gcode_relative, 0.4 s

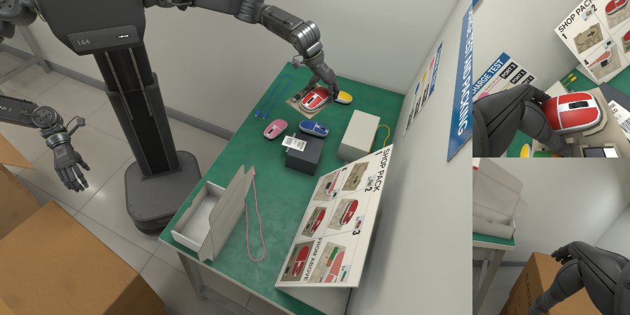R 415 -155 938, 29 25 -92, 95 5 32, 81, tips 13 -10 103, 18 89 104, 3 90 105, -11 90 102, -24 88 86. L 373 632 1036, -5 -5 -100, -67 -74 7, 81, tips 12 8 104, 17 -86 105, 3 -89 105, -11 -87 102, -23 -81 89. Base. Camera 1045 151 1676, -60 17 -78, 28 96 -1

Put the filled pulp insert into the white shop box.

T2 G91 G1 X48.6 Y-47.8 Z47.3 A0.4 B-0.1 C-6.0 S67.8
T2 M100 (index) -1.1 -0.7 0.0
T2 M100 (middle) 1.5 0.3 0.4
T2 M100 (ring) 1.8 1.5 0.3
